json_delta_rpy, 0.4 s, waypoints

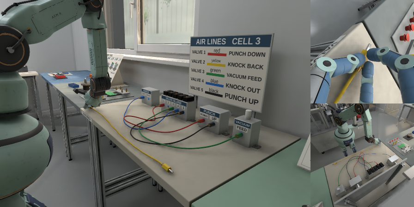R 322 396 23, 0 79 -61, 86 31 40, 8, tips 0 -4 144, 14 8 146, -7 14 148. Base. Camera -2 -705 349, 55 79 -28, 82 -57 0

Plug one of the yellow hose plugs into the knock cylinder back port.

{"arm": {"position": {"x": 10.2, "y": -4.1, "z": 35.6}, "rotation": {"roll": -0.4, "pitch": 0.3, "yaw": -7.9}, "grip": 0.00, "thumb": {"thumb_x": 0.0, "thumb_y": 14.6, "thumb_z": -10.1}, "index": {"index_x": -0.1, "index_y": -0.2, "index_z": 0.0}, "middle": {"middle_x": 8.4, "middle_y": -15.8, "middle_z": -6.4}}, "base": {"forward": 0.2, "left": 0.0, "turn_left": 0.0}}
